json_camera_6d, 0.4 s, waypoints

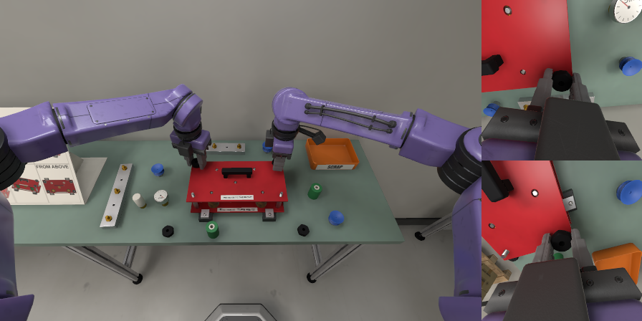R 113 5 668, 0 62 78, 13 -78 62, 31. L -133 5 667, 0 62 78, -95 -24 19, 30. Base. Head 0 52. Camera 637, 0 -62 -78
{"right": {"position": [0.113, 0.005, 0.668], "rotation": [-0.991, -0.100, 0.085, 0.132, -0.777, 0.616], "gripper": 0.031}, "left": {"position": [-0.133, 0.005, 0.667], "rotation": [-0.301, 0.745, -0.595, -0.954, -0.237, 0.185], "gripper": 0.030}, "base": [0.000, 0.000, 0.000], "head": [0.000, 0.901]}

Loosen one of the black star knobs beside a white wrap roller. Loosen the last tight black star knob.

{"right": {"position": [0.111, 0.005, 0.668], "rotation": [-0.552, 0.654, -0.517, -0.834, -0.433, 0.342], "gripper": 0.001}, "left": {"position": [-0.132, 0.006, 0.667], "rotation": [0.726, 0.537, -0.430, -0.688, 0.568, -0.452], "gripper": 0.001}, "base": [0.000, 0.000, 0.000], "head": [-0.003, 0.900]}
